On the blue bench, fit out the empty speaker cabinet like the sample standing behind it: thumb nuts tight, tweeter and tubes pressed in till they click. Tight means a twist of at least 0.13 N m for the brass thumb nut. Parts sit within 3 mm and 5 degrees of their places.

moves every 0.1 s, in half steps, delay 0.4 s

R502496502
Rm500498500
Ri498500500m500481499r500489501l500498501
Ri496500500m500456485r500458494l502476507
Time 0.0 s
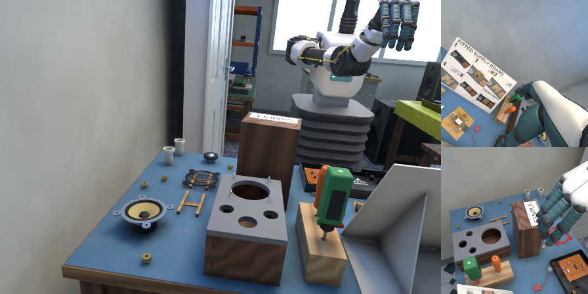C522 R599499428500600500487500401096t515488623i521606624m504606625r487607622l472604602e605514497

Ri495500500m502444462r502436467l506446496
R503498504i496500500m502457456r503447447l507438468
Rm502480467r502475452l504460454
Rl502486464
Rm500498493r500500493l501500485
Rm500500495r500500498l501500497
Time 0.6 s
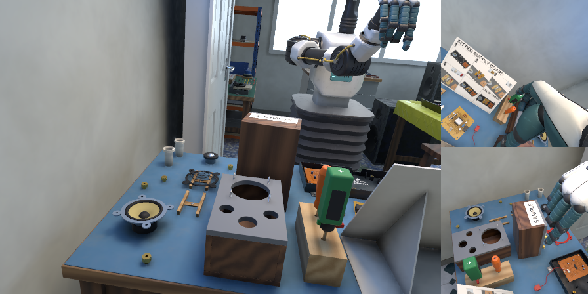C522 R599499428500600500487500401077t515488623i517605624m505554601r488552605l476565607e605514497

Rl501500498 B498498500
Rr500500499 B492492500
Rl500500498 B485483500
Rl500500498 B477474500
B472468500
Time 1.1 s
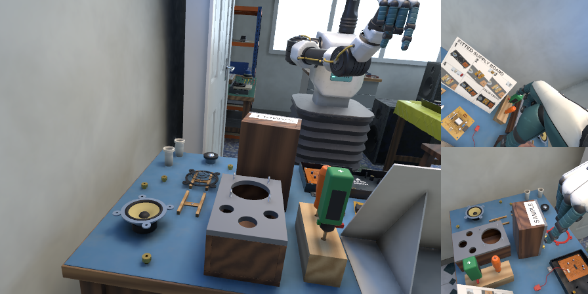C522 R599499428500600500487500401072t515488623i515605624m506543575r490540567l479538563e605514497

B468465500
Rl500501499 B468464500
B469465500
R506498497 B472469500
B477475500
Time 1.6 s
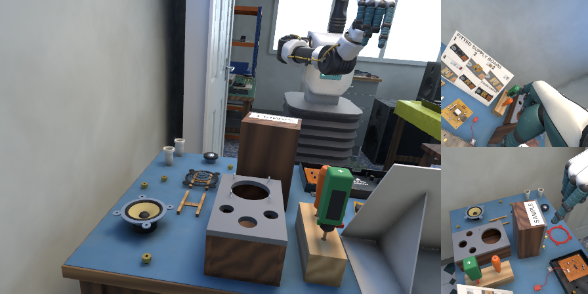C522 R589499440500600500487500401072t515488623i515605624m506544574r490540566l479538561e597515507

B484482500
B492491499
hold
hold
hold
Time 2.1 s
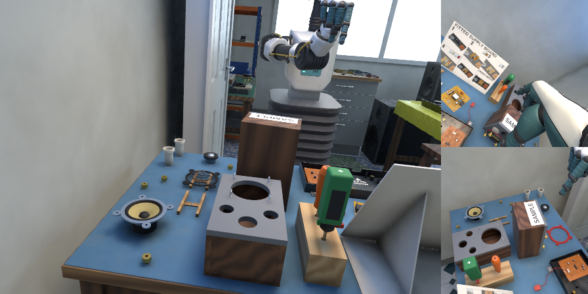C522 R575499456500600500487500401072t515488623i515605624m506544574r490540566l478539560e582514524

hold
hold
hold
hold
hold
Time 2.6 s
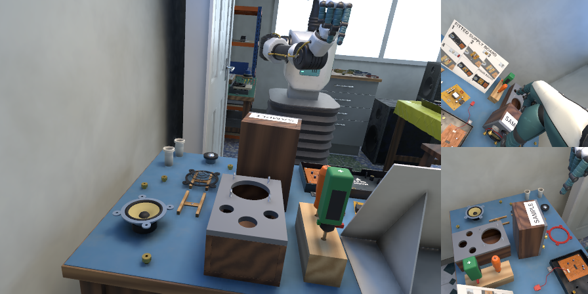C522 R575499456500600501487501401072t515488623i515605624m506544574r490540566l478539560e580514526

hold
hold
R490522510496496501500t500502501i500496501
R477550517492494502500t500512501i500483499
R462584524490490500500i500484498
